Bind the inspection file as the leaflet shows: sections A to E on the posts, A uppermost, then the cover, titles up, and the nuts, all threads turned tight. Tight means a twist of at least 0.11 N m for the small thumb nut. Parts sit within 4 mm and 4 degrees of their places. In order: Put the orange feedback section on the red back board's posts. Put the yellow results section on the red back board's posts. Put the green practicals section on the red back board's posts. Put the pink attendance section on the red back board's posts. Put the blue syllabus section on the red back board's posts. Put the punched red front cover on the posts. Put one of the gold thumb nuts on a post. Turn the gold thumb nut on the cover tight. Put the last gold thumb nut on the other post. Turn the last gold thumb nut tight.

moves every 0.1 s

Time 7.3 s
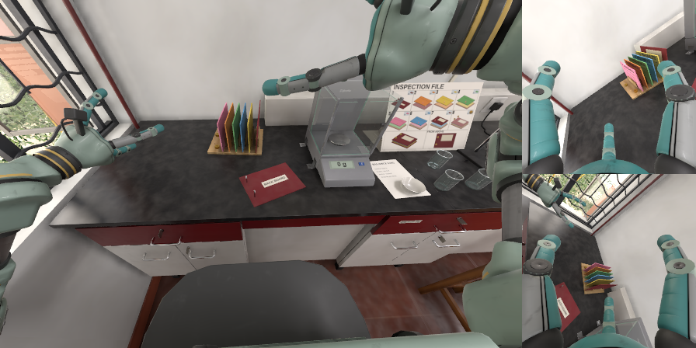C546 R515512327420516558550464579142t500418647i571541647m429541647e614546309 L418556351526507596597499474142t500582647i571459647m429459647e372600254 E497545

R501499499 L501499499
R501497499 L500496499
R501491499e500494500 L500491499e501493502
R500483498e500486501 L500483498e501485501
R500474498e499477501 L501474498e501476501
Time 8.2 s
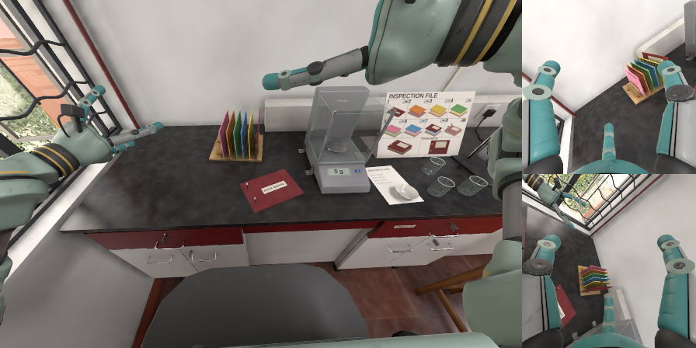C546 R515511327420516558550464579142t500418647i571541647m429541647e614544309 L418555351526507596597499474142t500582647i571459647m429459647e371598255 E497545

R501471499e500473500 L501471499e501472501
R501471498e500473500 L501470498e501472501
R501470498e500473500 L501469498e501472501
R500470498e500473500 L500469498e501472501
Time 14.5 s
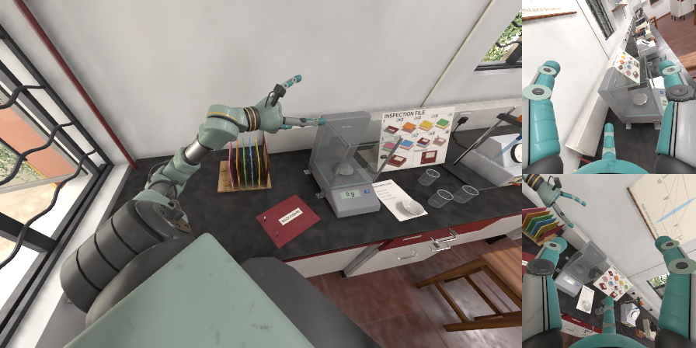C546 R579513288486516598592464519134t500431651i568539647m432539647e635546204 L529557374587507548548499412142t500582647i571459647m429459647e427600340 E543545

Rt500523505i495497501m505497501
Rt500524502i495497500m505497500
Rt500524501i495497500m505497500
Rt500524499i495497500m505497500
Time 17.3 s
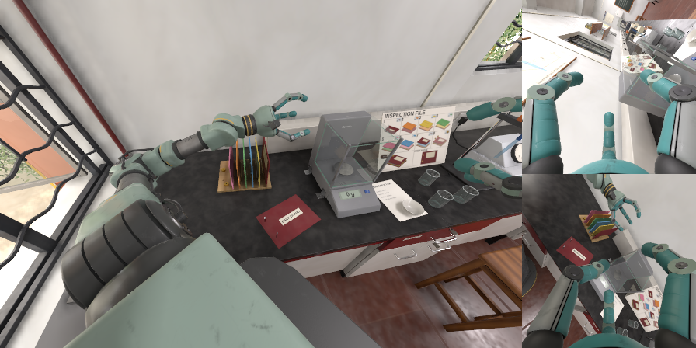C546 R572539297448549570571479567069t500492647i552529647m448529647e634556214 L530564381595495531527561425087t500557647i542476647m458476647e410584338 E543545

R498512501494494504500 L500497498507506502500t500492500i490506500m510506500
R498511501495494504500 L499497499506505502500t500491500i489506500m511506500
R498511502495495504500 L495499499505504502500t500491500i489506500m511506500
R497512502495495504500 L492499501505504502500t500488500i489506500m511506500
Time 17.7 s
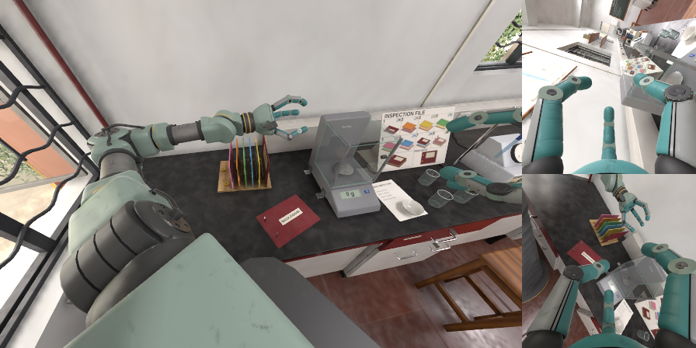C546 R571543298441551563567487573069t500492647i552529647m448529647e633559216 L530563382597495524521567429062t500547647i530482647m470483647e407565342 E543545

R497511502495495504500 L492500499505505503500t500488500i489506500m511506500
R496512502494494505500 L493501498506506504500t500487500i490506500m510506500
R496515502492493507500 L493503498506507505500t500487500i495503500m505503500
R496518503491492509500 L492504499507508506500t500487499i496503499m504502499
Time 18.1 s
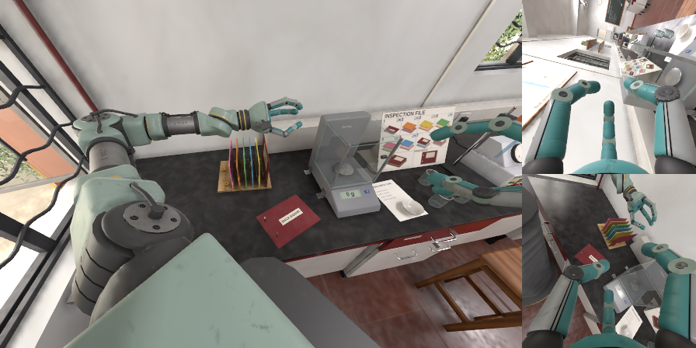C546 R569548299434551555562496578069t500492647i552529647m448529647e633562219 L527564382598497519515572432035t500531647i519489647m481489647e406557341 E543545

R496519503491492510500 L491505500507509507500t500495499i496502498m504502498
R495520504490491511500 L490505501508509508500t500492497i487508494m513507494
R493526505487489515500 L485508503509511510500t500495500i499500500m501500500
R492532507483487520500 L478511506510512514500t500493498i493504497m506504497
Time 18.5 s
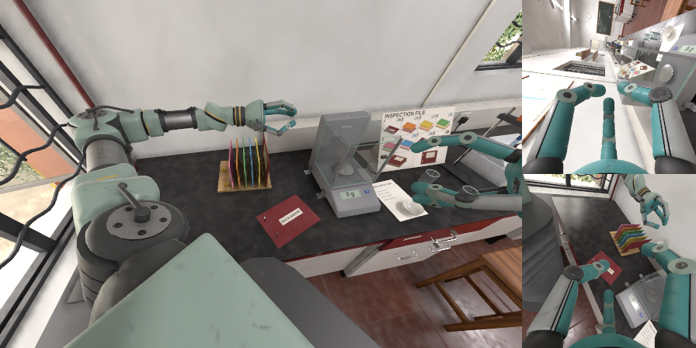C546 R567555301423548542553513584069t500492647i552529647m448529647e631569223 L524565383600504508502578438016t500521645i511493644m489493644e405556341 E543545

R491537509480487525500 L472516510510513518500t500501502i506497503m494497503
R491538510479488527500 L469520513509512521500t500500501
R491538511478489528500 L468525514508511524500
R491537512478491529500 L467529515507510525500
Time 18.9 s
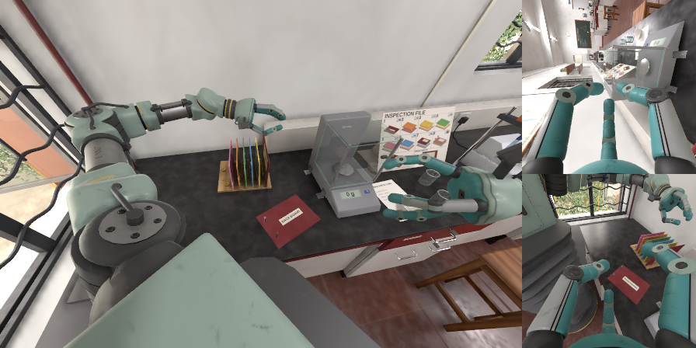C546 R564567303407530520533546583069t500492647i552529647m448529647e625581229 L515572386597525496477582447023t500520646i516491646m484491646e405554341 E543545

R491537513478493529500 L467533515506509527500
R492537514478495529500 L466536516506507529500
R492537516477496529500 L467539517506506532500
R493537517476497528500 L467542518507506534500
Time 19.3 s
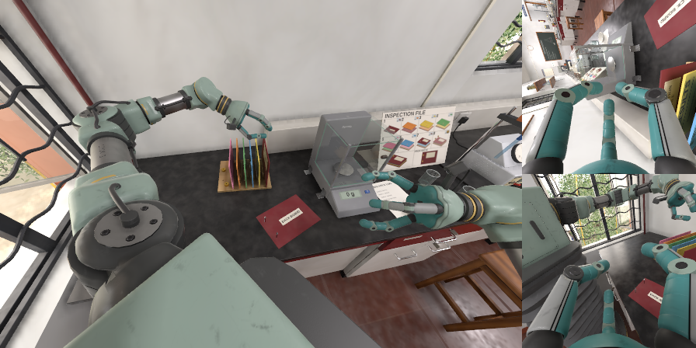C546 R561579308400501509507572569069t500492647i552529647m448529647e616595234 L503585392584554490448573456023t500520646i517491647m483490647e408555343 E543545

R492537518476498527500 L467543518508506535500
R493537518477499525500 L468542518509507536500
R492536518478500523500 L469539518510507536500
R492534517479501520500 L470534518511508536500
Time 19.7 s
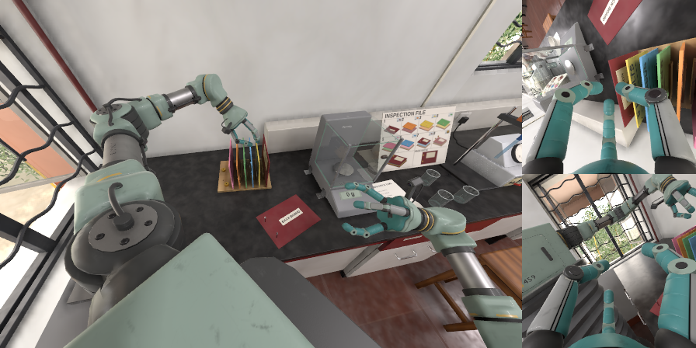C546 R559590315404474510482587547069t500492647i552529647m448529647e606606238 L492600398556583491420550467023t500520646i517491647m483490647e415555348 E543545

R492531517480501518500 L471528519512508536500
R492530516481501517500 L473523519513509536500e529493516
R492528515482501515500 L474518519514510535500
R493526514483502514500 L476512519514511533500
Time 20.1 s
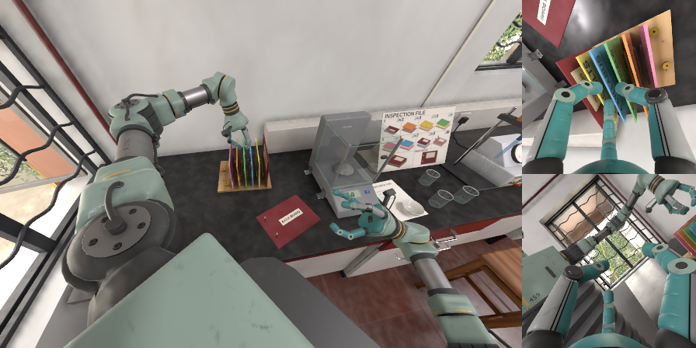C546 R557601321411459518464589527069t500492647i552529647m448529647e597613241 L481611405519598499404518479023t500520646i517490647m483490647e423554352 E543545

R494521511486502511500 L480507516512509528500
R495516508489501508500 L486504512509507521500
R497508504 L492501507506505513500
R498503501497500502500
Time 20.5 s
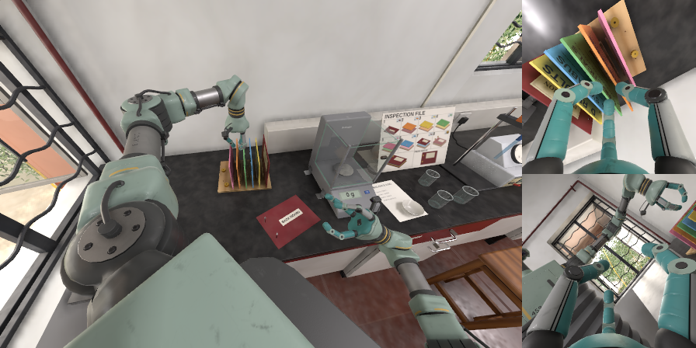C546 R555607325416453526455588515069t500492647i552529647m448529647e591617243 L474613410492599510401493489023t500520646i517490647m483490647e428552355 E543545

hold
hold
hold
L500499498
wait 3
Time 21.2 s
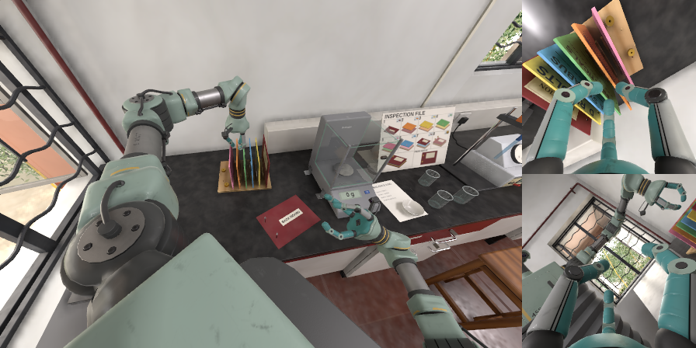C546 R555608325416452526454588514069t500492647i552529647m448529647e591617243 L474614411491599511401492490023t500520646i517490647m483490647e429552355 E543545

hold
R500497497 L500497496
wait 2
L500497497
R500498498
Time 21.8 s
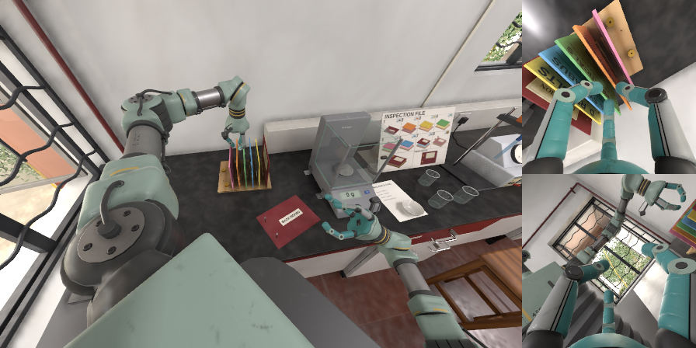C546 R555608325416452526455588514069t500492647i552529647m448529647e591617242 L474613410491599511401492490023t500520646i517490647m483490647e428552355 E543545

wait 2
L500503499
L499509499500499500500
L499517499
L498522499
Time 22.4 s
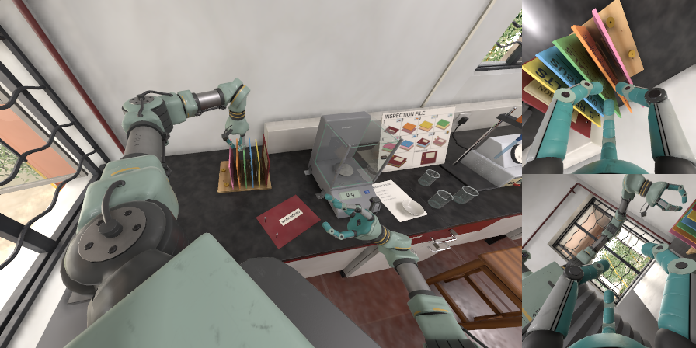C546 R555608325416452526455588514069t500492647i552529647m448529647e591617242 L474616410490599511401492489023t500520646i517490647m483490647e428553355 E543545

L498523500
L497522500
L498517500
L499511500
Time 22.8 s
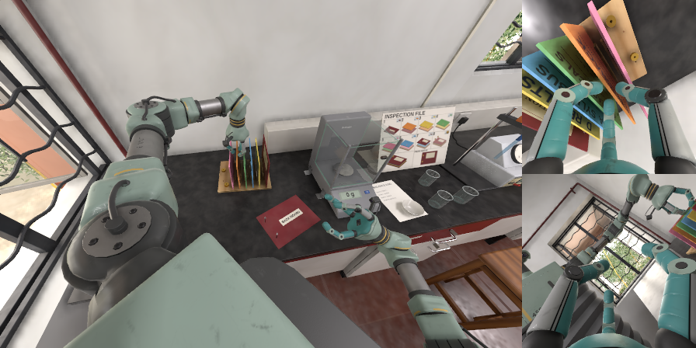C546 R555608325416452526455588514069t500492647i552529647m448529647e591617242 L473624411490599511401491489023t500520646i517490647m483490647e429556355 E543545

L500506499
hold
hold
hold
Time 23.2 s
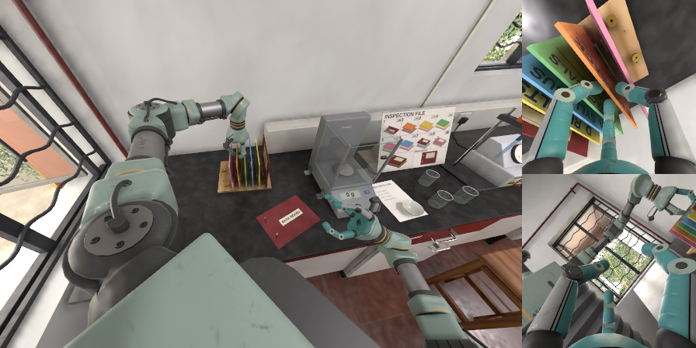C546 R555608325416452526455588514069t500492647i552529647m448529647e591617242 L473626411490599511401492489023t500520646i517491647m483490647e429557355 E543545

hold
R500498498 Lt500495500i495502500m504502500
hold
R501497498500500499500 Lt500495500i495502500m504503500
Lt500495500i495503500m505503500
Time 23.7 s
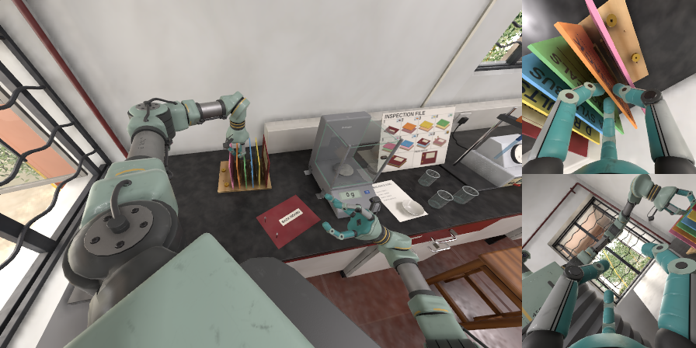C546 R555607325416453526455588514069t500492647i552529647m448529647e591617242 L473626411490599511401492489014t500515647i513492647m487492647e429557355 E543545

Lt500495500i495503500
Lt500495500i495503500m505503500
Lt500501500i495503500m505503500
Lt500501499i494504499m500501499
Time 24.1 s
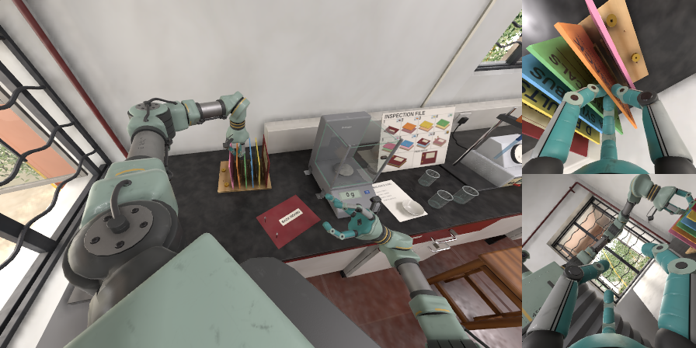C546 R555607325416453526455588514069t500492647i552529647m448529647e592617242 L473626411490599511401492489007t500513647i508494648m491494648e429557355 E543545

Lt500497498i497502498m502502498
Lt500486494i489508492m512507492
L500497499t500478489i479513482m523513484
L501494498t500474485i473518475m528517477
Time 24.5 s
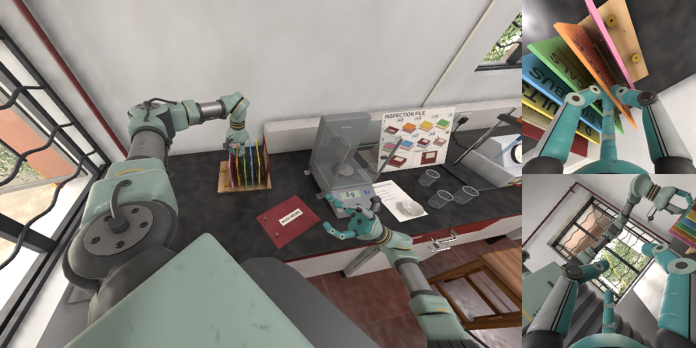C546 R555607325416453526455588514069t500492647i552529647m448529647e592617242 L473626411490599511401492489001t500510646i505495646m494495645e429557355 E543545

L503487498
L505479498t500476485
L507469499i474517477
L508461499
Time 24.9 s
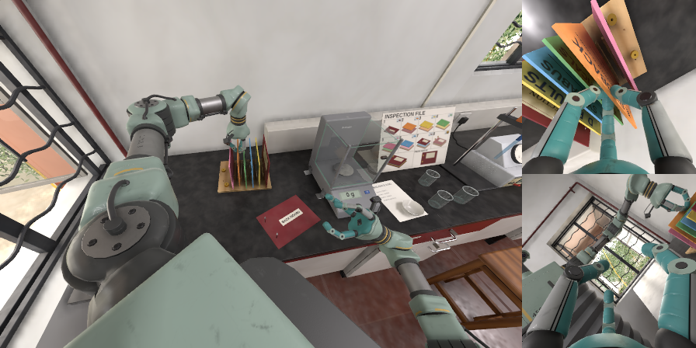C546 R555607325416453526455588514069t500492647i552529647m448529647e592617242 L475619411491599511401492489000t500510646i505495646m495495645e429555355 E543545

L507450499
L505441499
L503433498
L501431498500500501500
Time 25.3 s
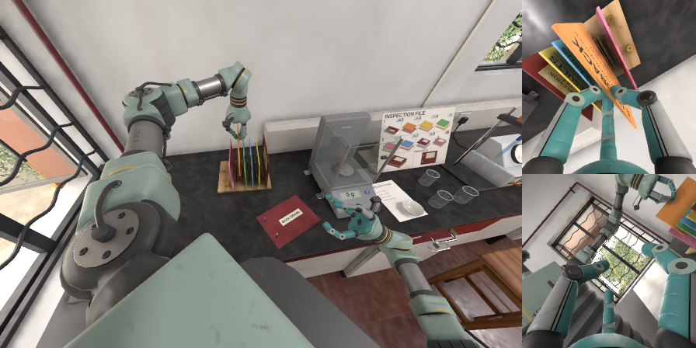C546 R555607325416453526455588514069t500492647i552529647m448529647e592617242 L476601411491599511401492489000t500510646i505495646m495495645e431549356 E543545

L503434497500503502500
L508441497500507503500e517468501
L517458497500516505500
L525475497501525507500
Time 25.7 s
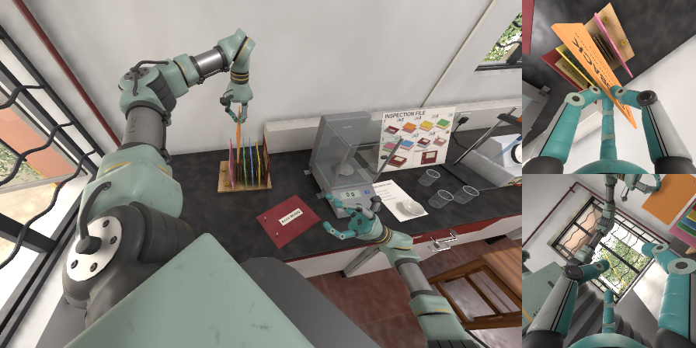C546 R555607325416453526455588514069t500492647i552529647m448529647e592616242 L479583411488599512401488500000t500510646i505495646m495495645e435538356 E543545

L531489495501532508500
L534497493502535509500
L534500490503537509500
L532501488504537509500
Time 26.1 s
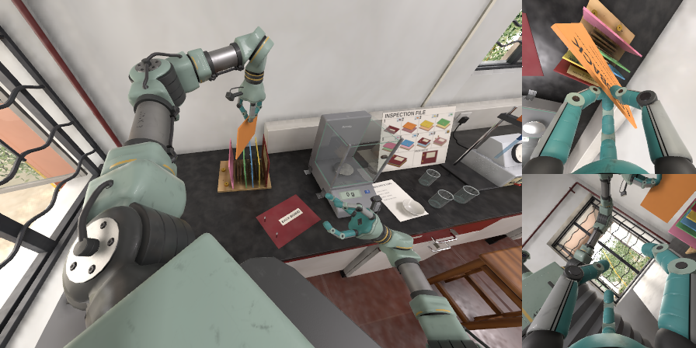C546 R555607325416453526455588514069t500492647i552529647m448529647e592617242 L490582410485597520410478538000t500510646i505495646m495495645e441535357 E543545

L530501485505538508500
L528500483506538508500
L526500481506538507500
L524500479507537506500
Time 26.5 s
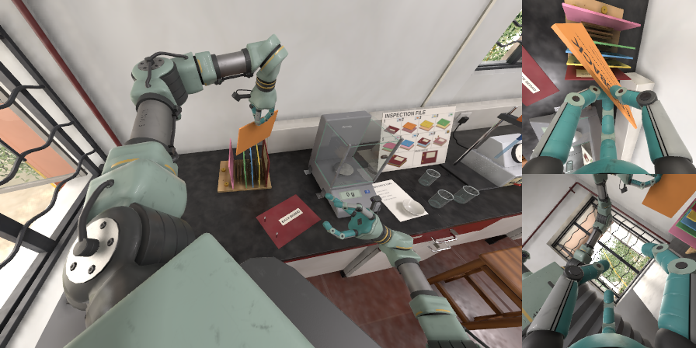C546 R555607325416453526455588514069t500492647i552529647m448529647e592617242 L499583406487594532436468570000t500510646i505495646m495495645e443534358 E543545

L522501478508537505500
L520501476508537505500
L517501474509537504500
L514501473509537503500
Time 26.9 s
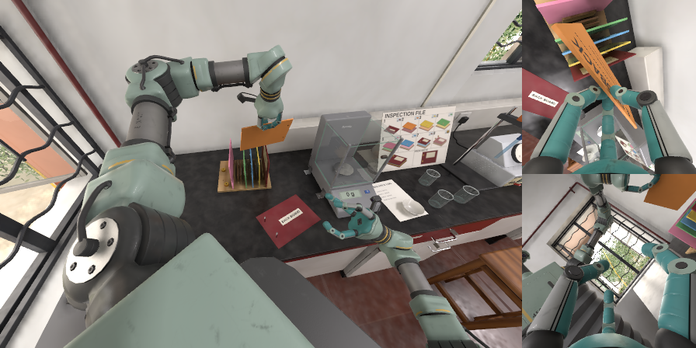C546 R555607325416453526455588514069t500492647i552529647m448529647e592617242 L506584399498590544472457586000t500510646i505495646m495495645e439535357 E543545

L512500472509538502500
L510501471509538501500
L508501469509538500500
L507501468509537498500
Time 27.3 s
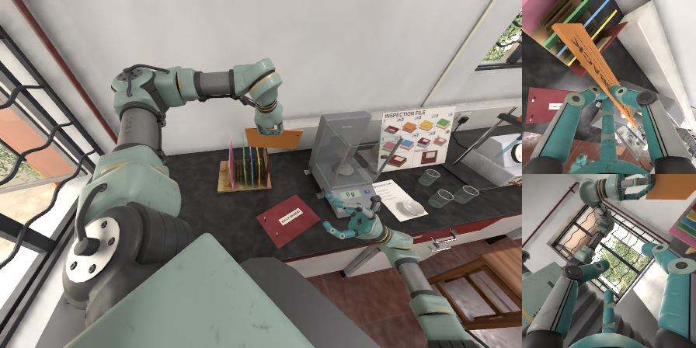C546 R555607325416453526455588514069t500492647i552529647m448529647e592617242 L510585390518585550510448585000t500510646i505495646m495495645e431539355 E543545

L505501468509537497500
L504500467509537496500
L502501466509538496500
L501500465509538495500
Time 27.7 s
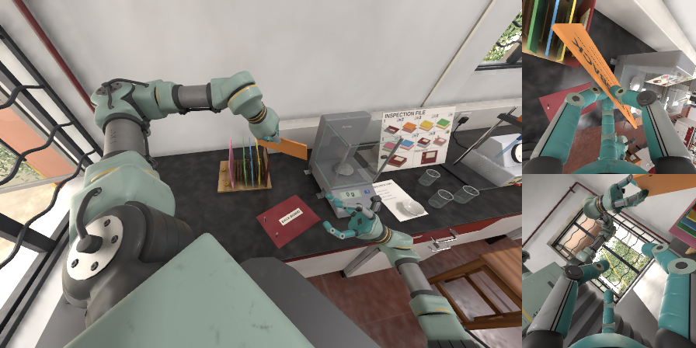C546 R555607325416453526455588514069t500492647i552529647m448529647e592617242 L512585379542579545541439568000t500510646i505495646m495495645e419544350 E543545

L499501464508538494500
L499500463507538493500
L498500461506537492500
L499500459505537492500
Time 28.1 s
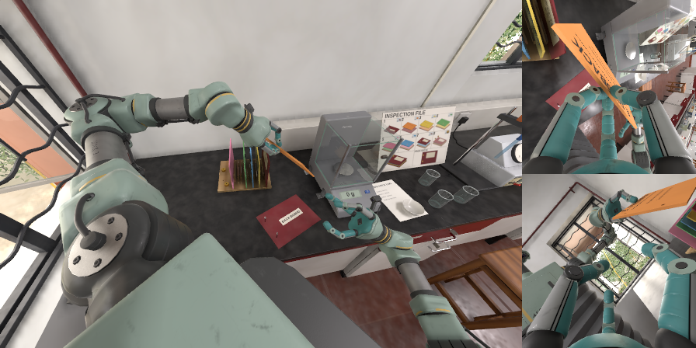C546 R556607325416453526455588514069t500492647i552529647m448529647e592617242 L513586367563572529560431540000t500510646i505495646m495495645e407550342 E543545

L499500457504538491500
L499500455503538491500
L498499452502538490500
L499499448501538490500
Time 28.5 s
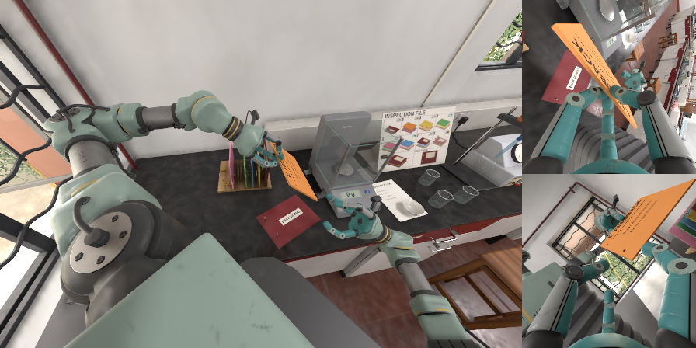C546 R556607325416453526455588514069t500492647i552529647m448529647e592616242 L513586352577564501564424510000t500510646i505495646m495495645e400553336 E543545

L499499443500537490500
L500499441499536490500
L500498448498530492500
L500498459498523494500
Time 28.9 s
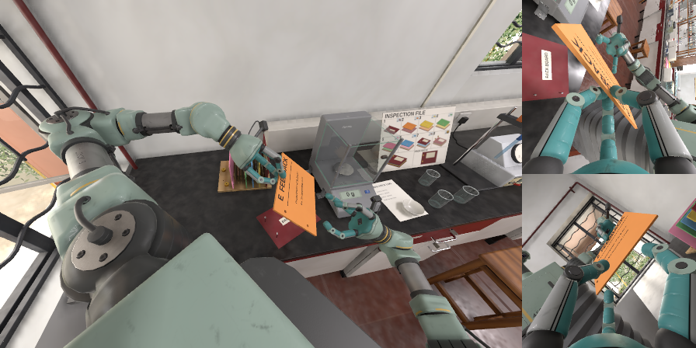C546 R556607325416453526455588514069t500492647i552529647m448529647e592616243 L513586334577556471555418487000t500510646i505495646m495495645e399553334 E543545

L500498474498514496500
L500499486499507498500
hold
hold
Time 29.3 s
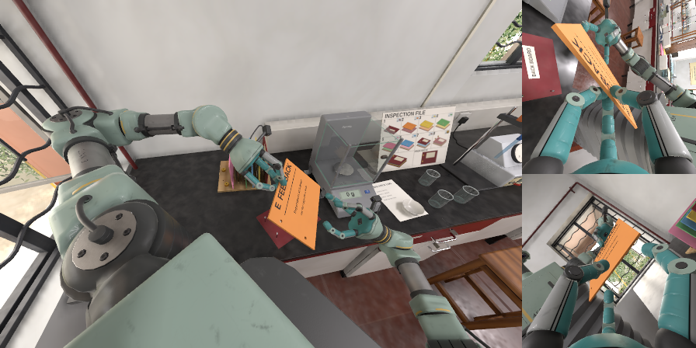C546 R556607325416453526455588514069t500492647i552529647m448529647e592616243 L513586329576554464552416484000t500510646i505495646m495495645e399553335 E543545

hold
R494496499
R488493501501500500500
R479489504501499501500
R472486507
